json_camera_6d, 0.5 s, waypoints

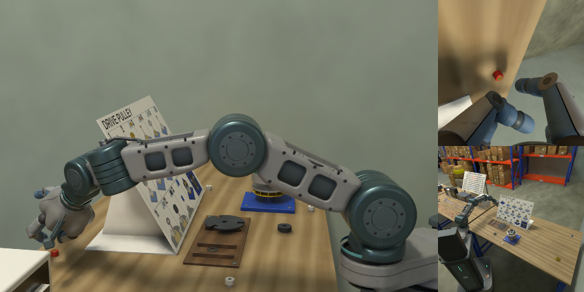R -358 191 1117, -47 55 69, -44 -82 36, 53, tips 0 29 121, 22 0 157, 0 100 154, -22 0 158. Base. Camera 473, 1 -98 -21
{"arm": {"position": [-0.358, 0.191, 1.117], "rotation": [-0.763, 0.131, -0.633, -0.439, -0.824, 0.358], "gripper": 0.053, "thumb": [0.000, 0.029, 0.121], "index": [0.022, 0.000, 0.157], "middle": [0.000, 0.100, 0.154], "ring": [-0.022, 0.000, 0.158]}, "base": [0.000, 0.000, 0.000]}

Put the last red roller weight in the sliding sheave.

{"arm": {"position": [-0.358, 0.218, 1.125], "rotation": [-0.762, 0.130, -0.634, -0.438, -0.824, 0.358], "gripper": 0.053, "thumb": [0.000, 0.029, 0.121], "index": [0.022, 0.000, 0.158], "middle": [0.000, 0.101, 0.154], "ring": [-0.022, 0.000, 0.158]}, "base": [0.000, 0.000, 0.000]}
